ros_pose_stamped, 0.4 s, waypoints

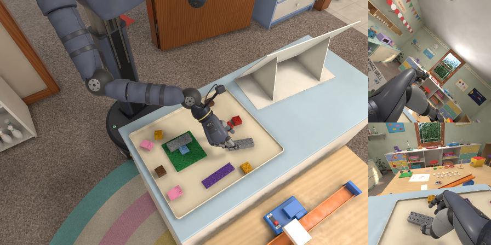R 707 -51 869, 38 53 -76, 81 -58 0, 29, tips 15 16 124, 15 77 125, 6 43 74, -10 40 66, -21 39 59. L 485 212 1284, 52 -86 -1, -84 -51 -18, 96, tips 15 12 123, 21 -106 124, 4 -106 125, -13 -107 122, -28 -104 102. Camera 906 -481 1662, -40 38 -84, 72 70 -3
right_pose: {position: {x: 0.7065, y: -0.0506, z: 0.8691}, orientation: {x: -0.833, y: -0.429, z: -0.312, w: 0.159}}
right_gripper: {position: 0.0289}
right_thumb: {thumb_x: 0.0149, thumb_y: 0.0165, thumb_z: 0.1245}
right_index: {index_x: 0.0149, index_y: 0.0774, index_z: 0.1254}
right_middle: {middle_x: 0.0063, middle_y: 0.0433, middle_z: 0.0744}
right_ring: {ring_x: -0.0097, ring_y: 0.0403, ring_z: 0.0664}
right_little: {little_x: -0.0209, little_y: 0.0392, little_z: 0.0594}
left_pose: {position: {x: 0.4851, y: 0.2120, z: 1.2836}, orientation: {x: 0.585, y: -0.405, z: 0.641, w: 0.288}}
left_gripper: {position: 0.0960}
left_thumb: {thumb_x: 0.0150, thumb_y: 0.0120, thumb_z: 0.1231}
left_index: {index_x: 0.0211, index_y: -0.1056, index_z: 0.1242}
left_middle: {middle_x: 0.0040, middle_y: -0.1062, middle_z: 0.1253}
left_ring: {ring_x: -0.0126, ring_y: -0.1069, ring_z: 0.1215}
left_little: {little_x: -0.0281, little_y: -0.1044, little_z: 0.1022}

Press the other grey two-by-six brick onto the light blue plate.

right_pose: {position: {x: 0.7159, y: -0.0378, z: 0.8495}, orientation: {x: -0.834, y: -0.426, z: -0.312, w: 0.158}}
right_gripper: {position: 0.0211}
right_thumb: {thumb_x: 0.0149, thumb_y: 0.0214, thumb_z: 0.1245}
right_index: {index_x: 0.0149, index_y: 0.0724, index_z: 0.1254}
right_middle: {middle_x: 0.0063, middle_y: 0.0434, middle_z: 0.0742}
right_ring: {ring_x: -0.0099, ring_y: 0.0402, ring_z: 0.0656}
right_little: {little_x: -0.0211, little_y: 0.0393, little_z: 0.0593}
left_pose: {position: {x: 0.4850, y: 0.2118, z: 1.2836}, orientation: {x: 0.585, y: -0.406, z: 0.641, w: 0.288}}
